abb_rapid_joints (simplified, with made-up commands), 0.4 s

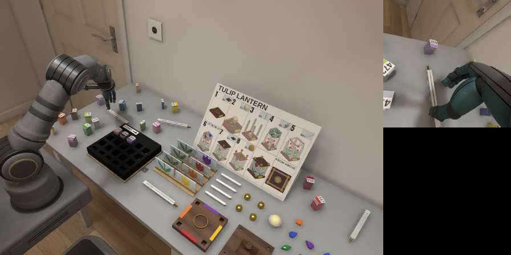R joints 14 40 45 98 -39 26 9, 514 216 901, -10 -8 -99, 77 62 -12, 51, tips 13 8 104, 17 71 106, 3 71 106. Torso joints 548. Base. Camera -59 -657 1627, 62 44 -65, 62 -79 5
MoveAbsJ [13.7,40.5,44.6,98.0,-38.9,26.0,9.2], v10, fine, tool0;
g_MoveTo 50.5;
Set_thumb [12.7,7.9,104.4];
Set_index [17.3,71.2,105.8];
Set_middle [3.1,70.9,105.6];
Set_torso [548.1];
Set_base [0.0,0.0,0.0];

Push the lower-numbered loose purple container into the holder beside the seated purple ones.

MoveAbsJ [-32.0,52.1,13.2,66.0,-47.5,41.5,64.7], v500, fine, tool0;
g_MoveTo 50.6;
Set_thumb [12.8,7.7,104.4];
Set_index [17.2,71.3,105.9];
Set_middle [3.1,70.6,105.6];
